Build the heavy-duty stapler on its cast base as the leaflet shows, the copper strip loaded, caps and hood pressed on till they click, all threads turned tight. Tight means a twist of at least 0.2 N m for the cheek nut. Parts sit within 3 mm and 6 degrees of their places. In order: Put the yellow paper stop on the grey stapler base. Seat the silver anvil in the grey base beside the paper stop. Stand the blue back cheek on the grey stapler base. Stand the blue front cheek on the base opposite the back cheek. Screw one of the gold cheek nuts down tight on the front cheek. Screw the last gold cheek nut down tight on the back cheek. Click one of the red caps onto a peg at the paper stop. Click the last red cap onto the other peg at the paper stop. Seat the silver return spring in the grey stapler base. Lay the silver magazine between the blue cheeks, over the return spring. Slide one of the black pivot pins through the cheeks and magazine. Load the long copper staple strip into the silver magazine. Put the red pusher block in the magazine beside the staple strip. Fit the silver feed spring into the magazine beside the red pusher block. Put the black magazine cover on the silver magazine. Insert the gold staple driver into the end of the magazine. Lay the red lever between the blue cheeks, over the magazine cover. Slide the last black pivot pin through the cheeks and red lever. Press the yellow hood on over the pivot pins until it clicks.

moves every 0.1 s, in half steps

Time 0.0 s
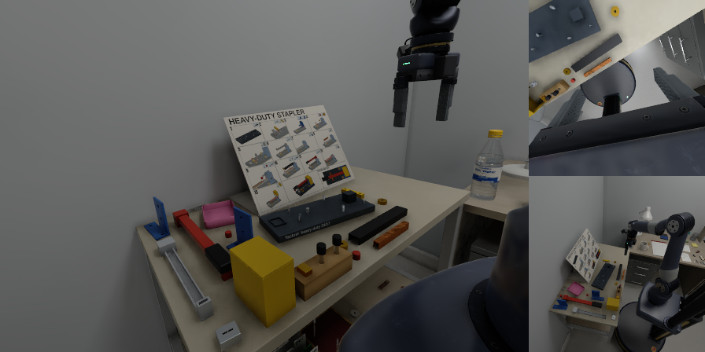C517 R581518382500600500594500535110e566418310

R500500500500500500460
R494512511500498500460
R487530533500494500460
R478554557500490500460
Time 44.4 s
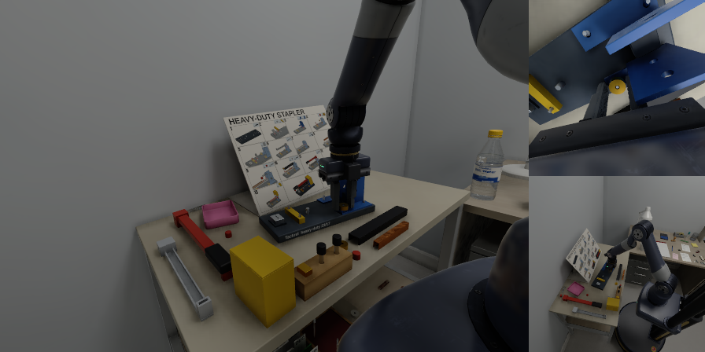C517 R544569392500600501595500530028e551440346

R502498500500508500500
R500500498500558500500
R500500498500594500500
R500498498500608500500
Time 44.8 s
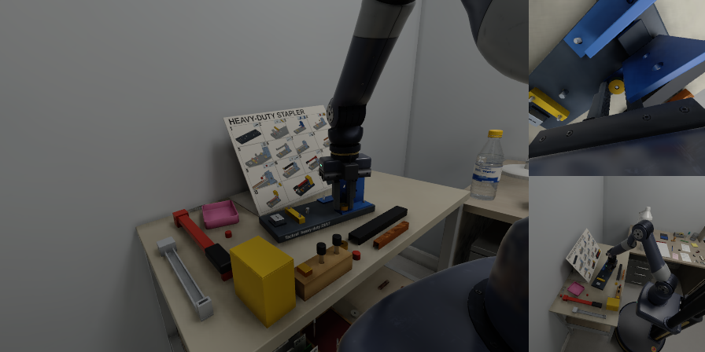C517 R544568392500600501600500495023e551440346

R500498498500610502500
R500498498500610502500
R500498498500610500500
R500498500500610500500
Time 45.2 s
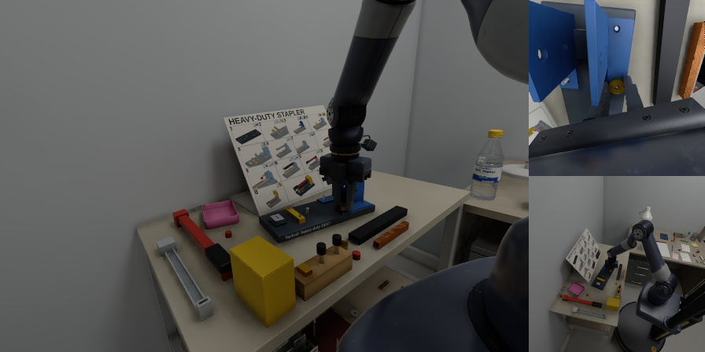C517 R544569392500600500564500423023e551440346

R500498500500606500500
R500498500500576500500
R500498500502536500510
R498498500502478500507
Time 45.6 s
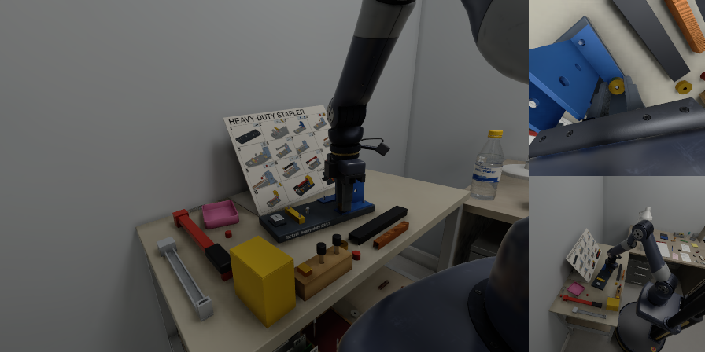C517 R544569392500600500514500401024e551440346

R500500498500426500500
R500500498500404500500
R502500498500400500500
R500498498500400500500
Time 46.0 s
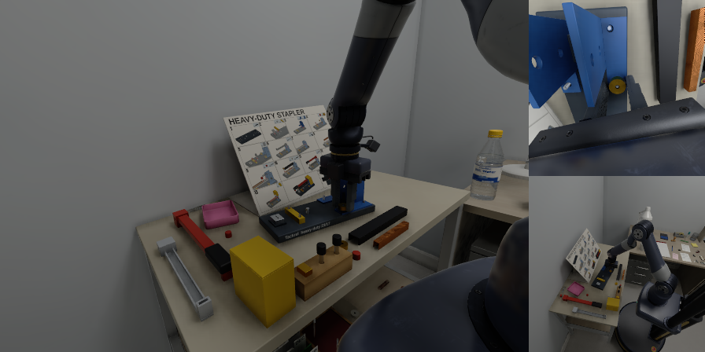C517 R544569392500600501569501428030e551440346

R500498498500400500500
R500498498500402498500
R502500498500400498500
R502500500500400500500
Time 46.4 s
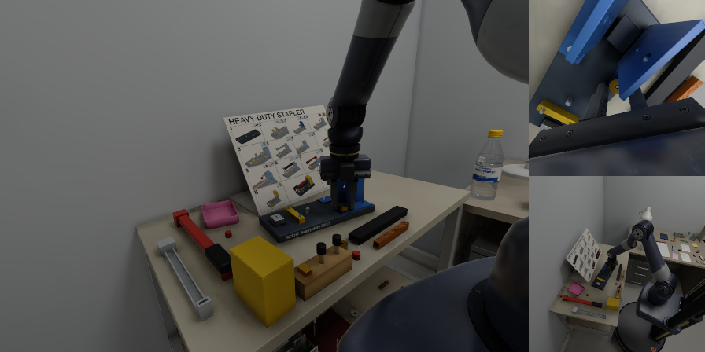C517 R544569392500600501600500496030e551440346

R502500500500410500469
R500498498500454500500
R500498498500508500500
R500498498500560500500
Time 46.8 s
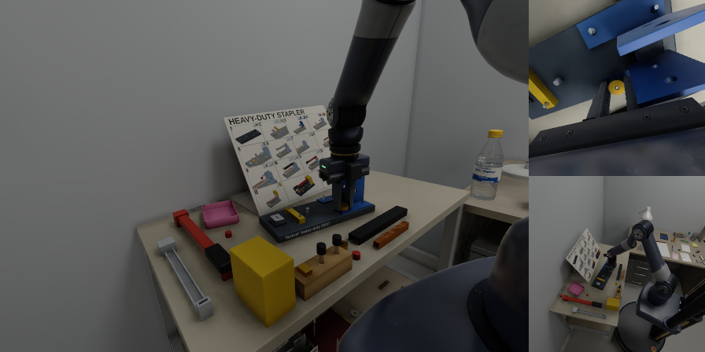C517 R544569392500600501596500529024e551440346

R500498498500594500500
R500498498500608500500
R500498498500610502500
R498498498500610502500
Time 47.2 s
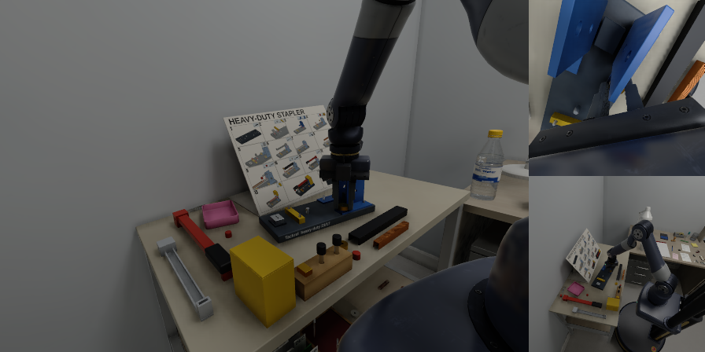C517 R545569392500600501589500455024e551440346

R498498498500610500500
R498498498500610502500
R498498498500604502500
R498498498500576500500
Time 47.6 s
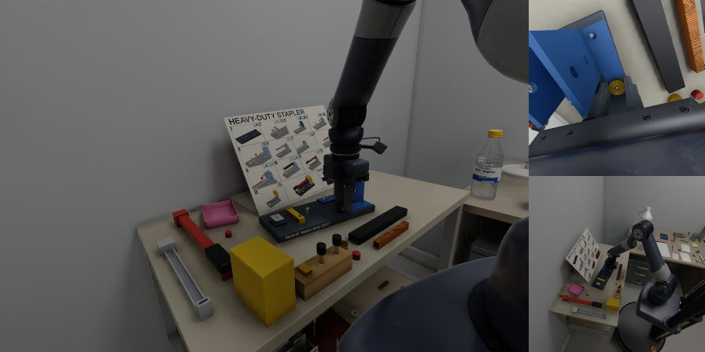C517 R545569392500600500528500404024e551440346

R498498500500536500510
R498498500500478502507
R498498498500426502500
R500500498502404500500
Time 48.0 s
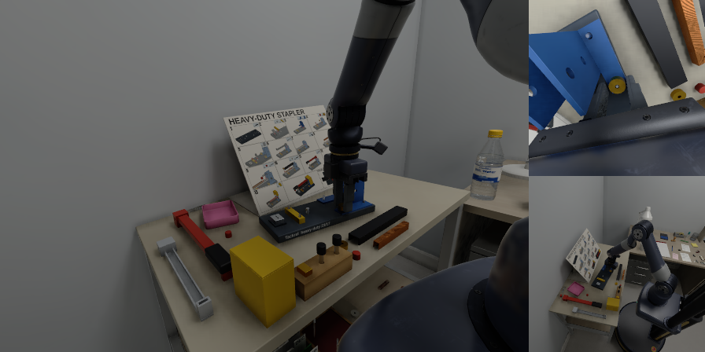C517 R544569392500600500539500408031e551440346

R502500498502402500500
R502498498500400500500
R502498500500400500500
R500500500500400500500
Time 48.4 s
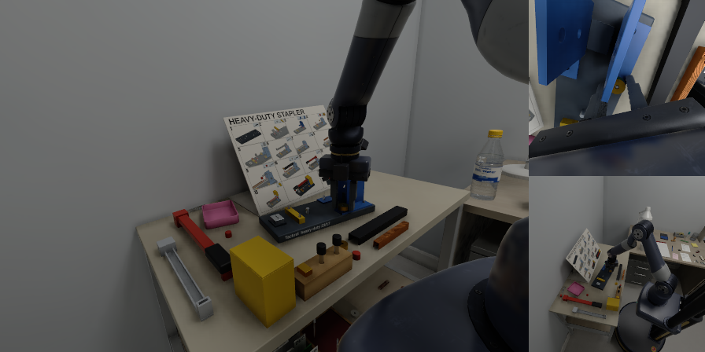C517 R544569392500600501591501459031e551440346

R500500498500400498500
R500498498500402498500
R500498498500410500469
hold
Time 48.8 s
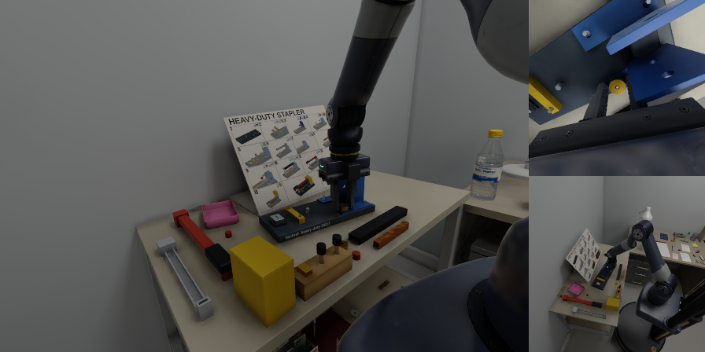C517 R544569392500600501595500530028e551440346

R502500498500508500500
R500500498500560500500
R500500498500594500500
R500500498500610500500
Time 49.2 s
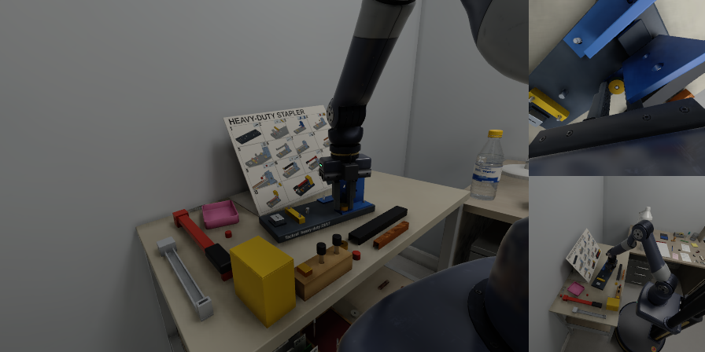C517 R544569392500600501600500495023e551440346

R500500498500610500500
R500500498500610502500
R500500498500610502500
R500500500500610500500
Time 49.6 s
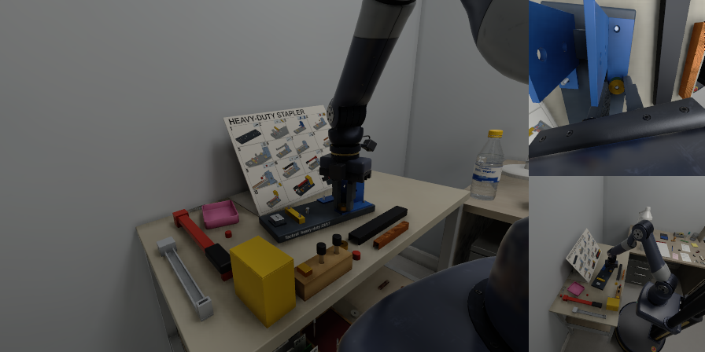C517 R544569392500600501571500430023e551440346

R500500500500606500500
R500500500500576500500
R500500500500544500500
R500500500502520500500
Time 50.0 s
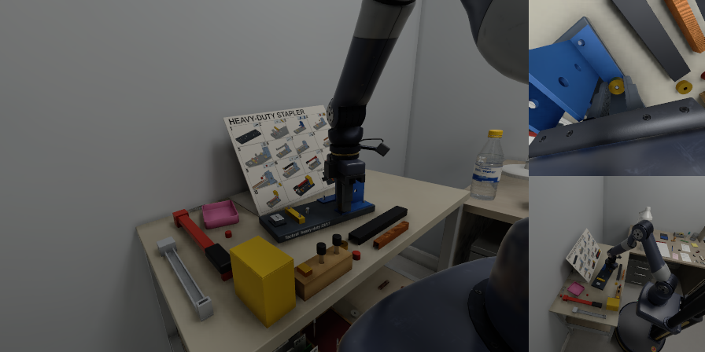C517 R544569392500600500511500401023e551440346

hold
hold
R498500500500458500510
R498500500500416500507
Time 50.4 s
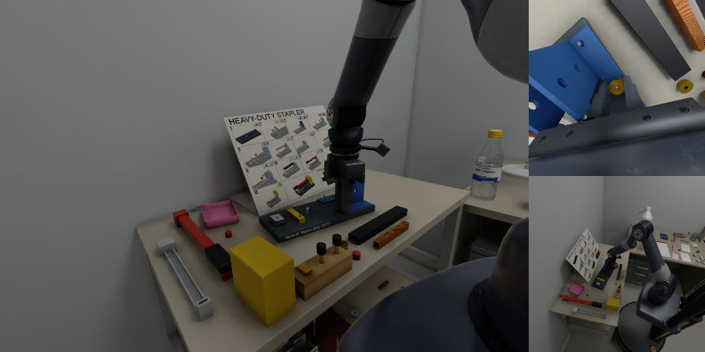C517 R544569392500600500520500402025e551440346

R500500498500400500500
R502498498500400500500
R502498498500400500500
R500498498500402500500
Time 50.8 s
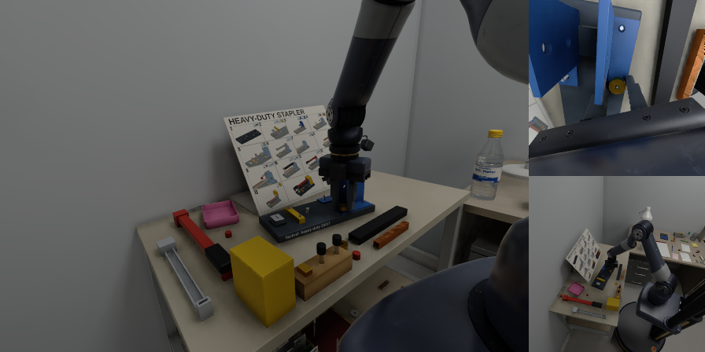C517 R544569392500600501582500443030e551440346

R500500498500400500500
R500500500500400500500
R502500500500400500500
R502498498500410500470
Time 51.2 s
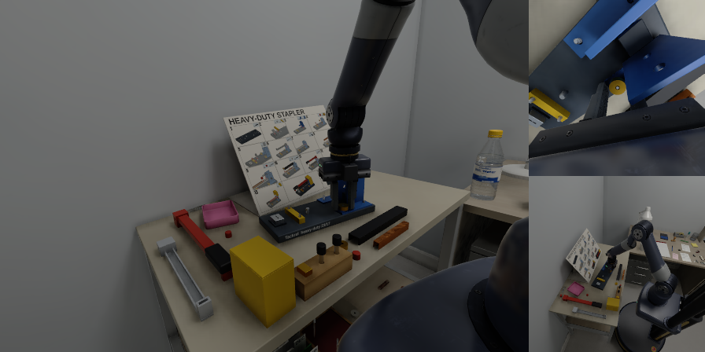C517 R544569392500600501599500515030e551440346

R500498498
R500498498500508500500
R500498498500560500500
R500498498500594500500
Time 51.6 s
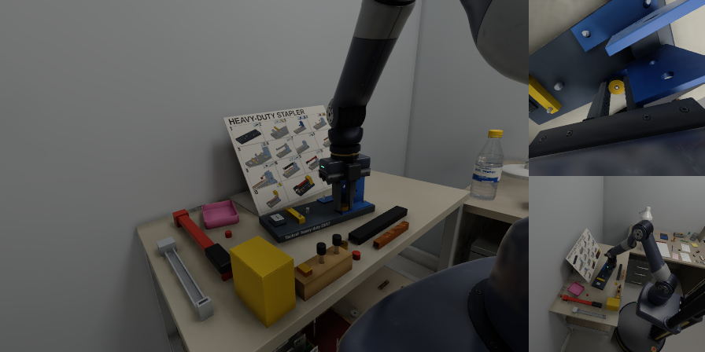C517 R544569392500600501599500515023e551440346

R500498498500608500500
R500498498500610500500
R500498498500610500500
R500498498500610500500
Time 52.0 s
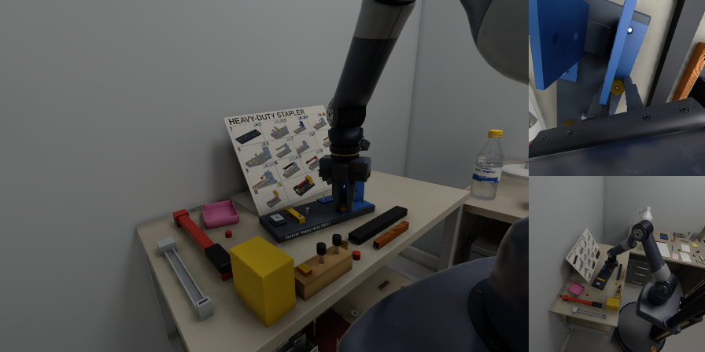C517 R544569392500600500578500438023e551440346

R500498500500610500500
R500498500500606500500
R500498500500576500500
R500498500502538500510
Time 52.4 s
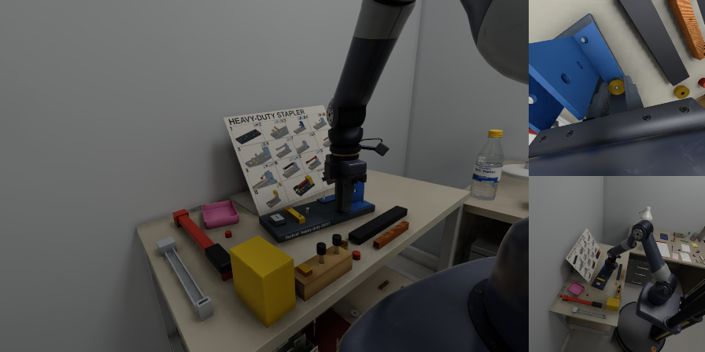C517 R544569392500600500517500401023e551440346

R500498500502478500507
R500500498500426500500
R500500498500404500500
R500500498500400500500
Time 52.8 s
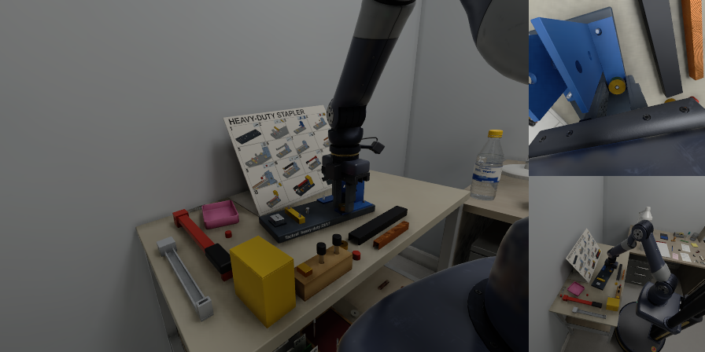C517 R544569392500600501555501416030e551440346

R500498498500400500500
R500498498500400500500
R502498500500400500500
R502500500500400498500
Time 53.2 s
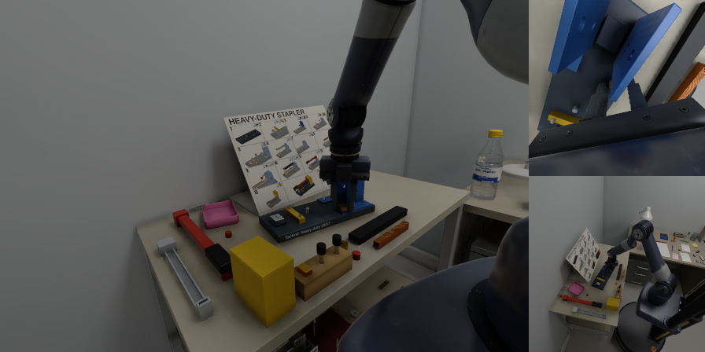C517 R544569392499600501597501477030e551440346

R500500498500400498500
R500500498500410500469
R500498498500454500500
R500498498500508500500
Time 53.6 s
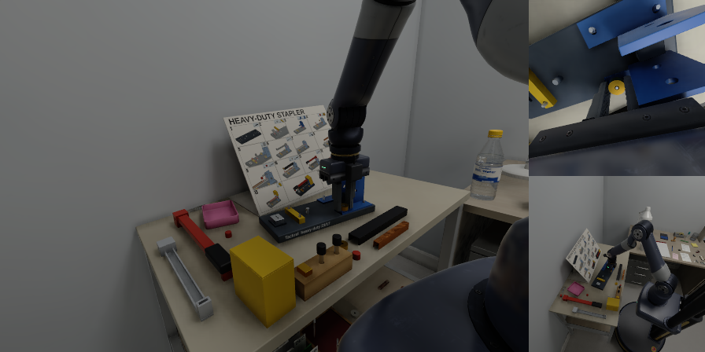C517 R544569392500600501594500534024e551440346

R500498498500560500500
R500498498500596500500
R500498498500608500500
R500498498500610502500
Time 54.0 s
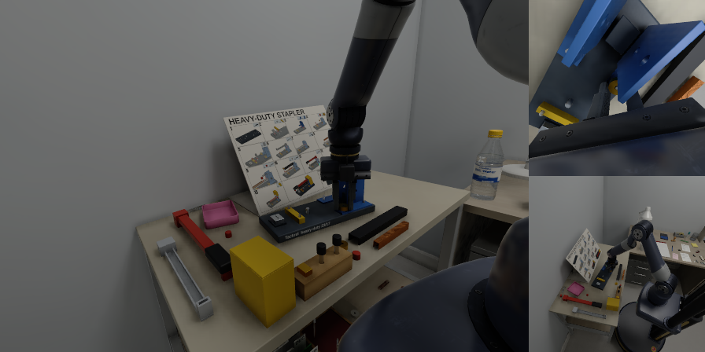C517 R544569392500600501599500485024e551440346

R500498498500610502500
R500498498500610500500
R498498498500612500500
R498498498500606502500
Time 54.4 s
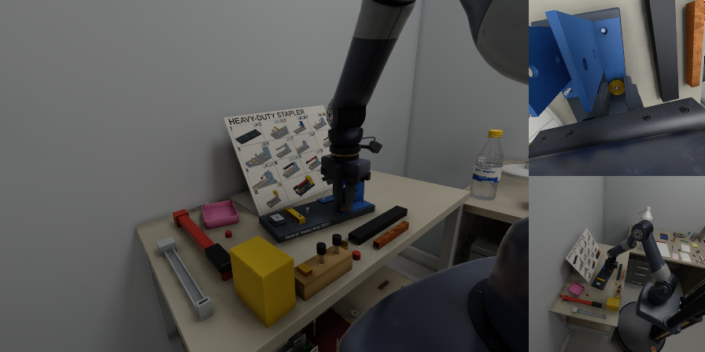C517 R545569392500600501555500417024e551440346

R498498500500574502500
R498498500500536500510
R498498500502478500507
R500498498500426500500
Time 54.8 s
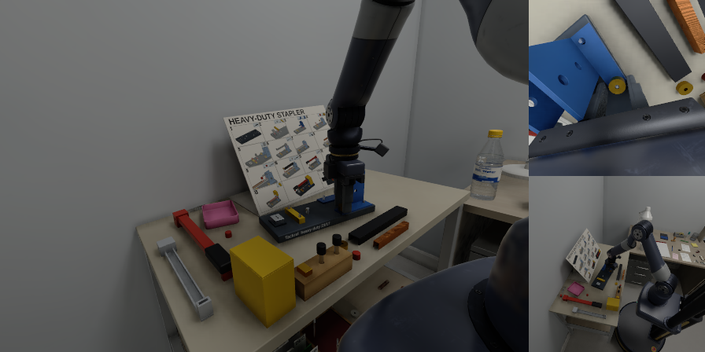C517 R544569392500600501515501401032e551440346

R502500498500404500500
R502500500500400500500
R500500498500400500500
R500498498500400500500
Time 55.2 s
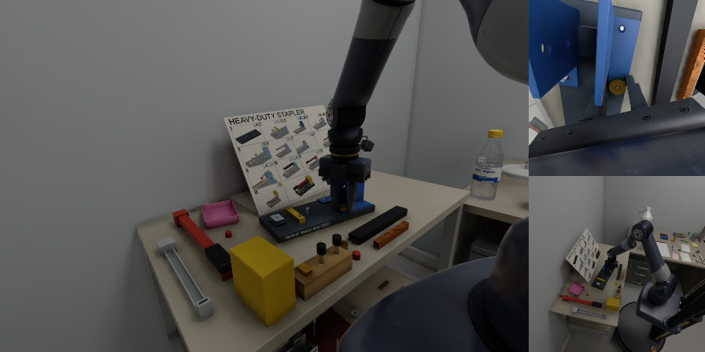C517 R544569392500600501582500443031e551440346

R500498498500400500500
R502498498500402500500
R502500498500400500500
R500500500500410500469
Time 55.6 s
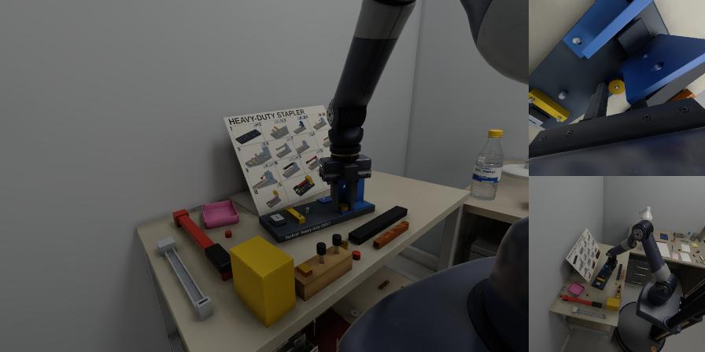C517 R544569392500600501600500505031e551440346

R500500500500454500500
R500498498500508500500
R500498498500560500500
R500498498500594500500
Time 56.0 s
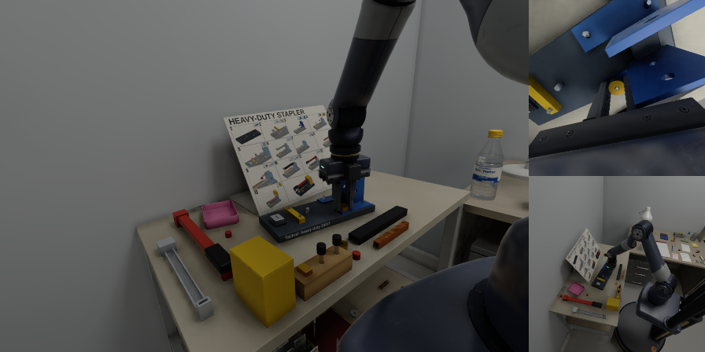C517 R544569392500600501599500515023e551440346

R500498498500608500500
R500498498500610500500
R500498498500610500500
R498498498500610502500
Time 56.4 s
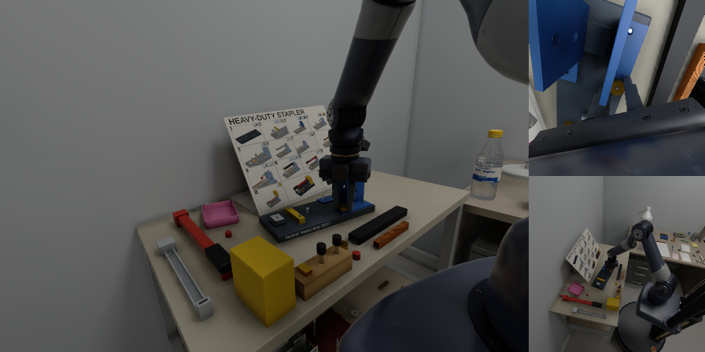C517 R545569392500600501578500438023e551440346

R498498498500612502500
R498498498500606502500
R498498498500576500500
R498498500500542500500
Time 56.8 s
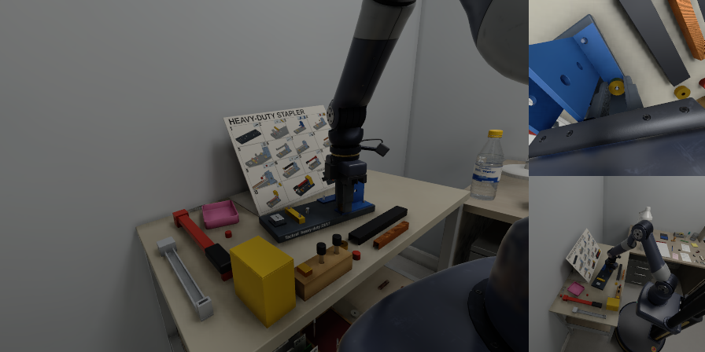C517 R545569392500600501517501401023e551440346

R498498500500518502500
hold
hold
R498498500500458500510
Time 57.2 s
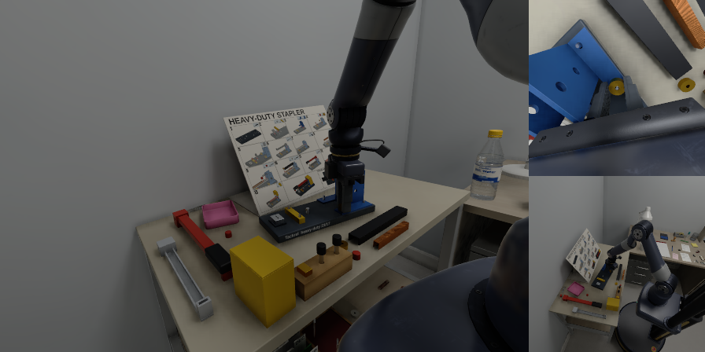C517 R545569392500600500509500400023e551440346

R498498500500416500507
R498498500500400500500
R500498498500400500500
R500500498500400500500
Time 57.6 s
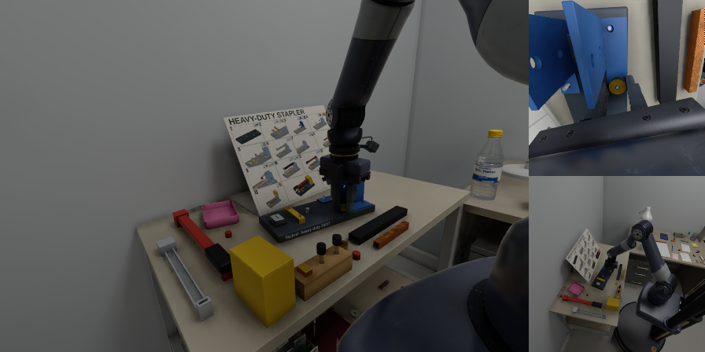C517 R544569392500600501570500428030e551440346

R500500498500400500500
R500500498500400500500
R502498498500400500500
R502498500500400500500
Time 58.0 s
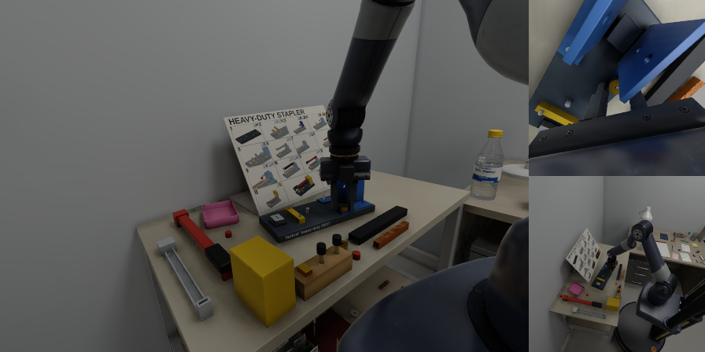C517 R544569392500600501599500486030e551440346

R500498500500410500470
R500500498
R500500498500508500500
R500500498500560500500
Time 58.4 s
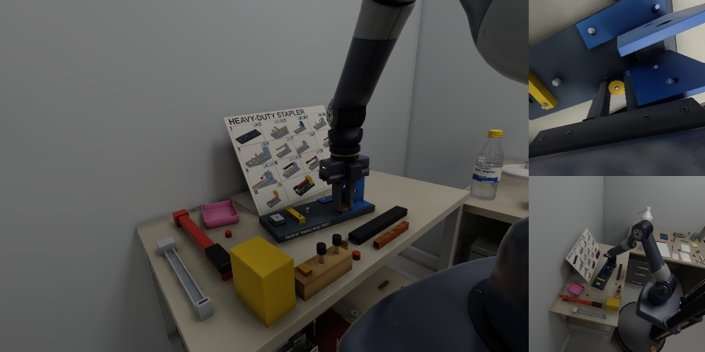C517 R544569392500600501596500530023e551440346

R500500498500594500500
R500500498500608502500
R500500498500610502500
R500500498500610502500
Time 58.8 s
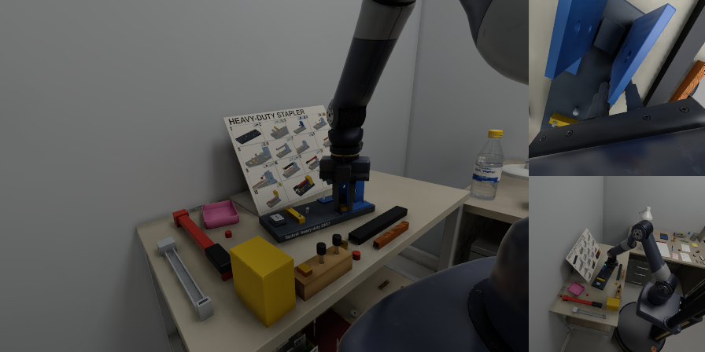C517 R544569392500600501593500464023e551440346

R498500498500610500500
R498500498500610500500
R498498498500604502500
R498498500500576502500
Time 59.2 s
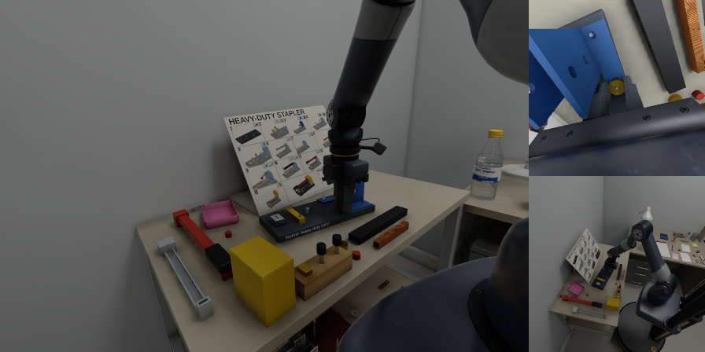C517 R545569392500600500528500404023e551440346

R500498500500536500510
R500498500502478500507
R500500498502426500500
R500500498500404500500
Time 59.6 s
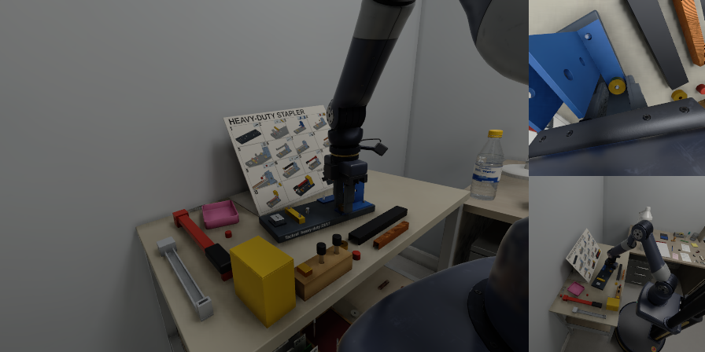C517 R544569392500600501529501404030e551440346

R500500500500400500500
R500498500500400500500
R502498498500400500500
R500498498500400500500
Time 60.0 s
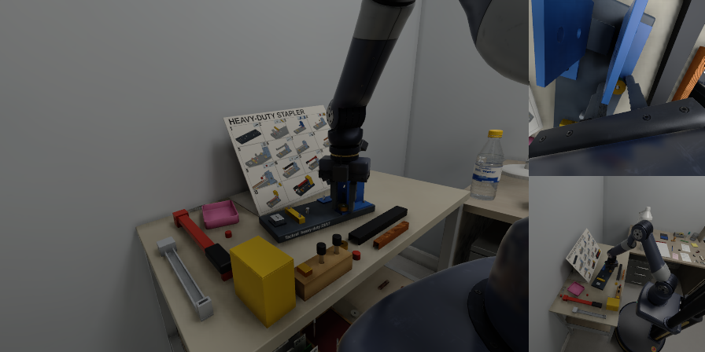C517 R544569392500600501591500459030e551440346

R500500498500400500500
R500500498500400500500
R502500500500410500470
R502498500500456500500
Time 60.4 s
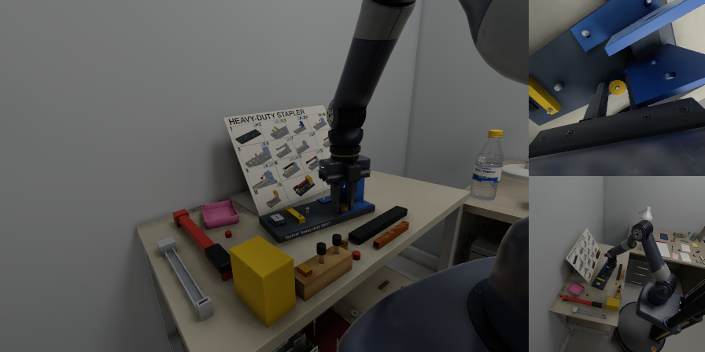C517 R544569392500600501595500530027e551440346

R500498498500508500500
R500498498500558500500
R500498498500594500500
R500498498500608500500
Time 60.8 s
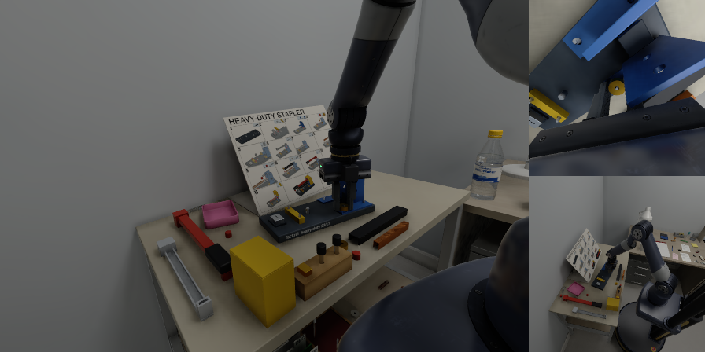C517 R544569392500600501600500506024e551440346

R500498498500610500500
R500498498500610500500
R500498498500612500500
R498498498500612500500
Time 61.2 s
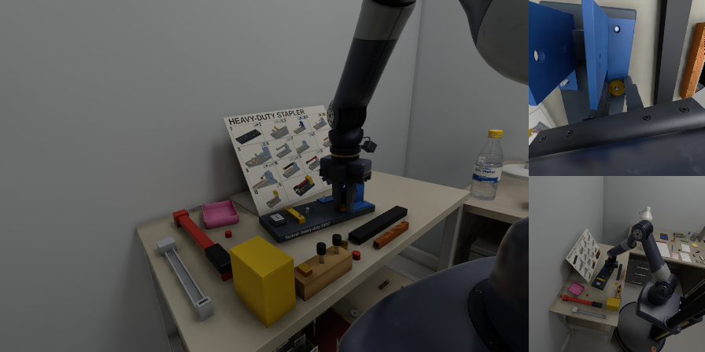C517 R545570392500600501571501430024e551440346

R498498498500604500500
R498498498500576502500
R498498500500538502510
R498498500500478500507
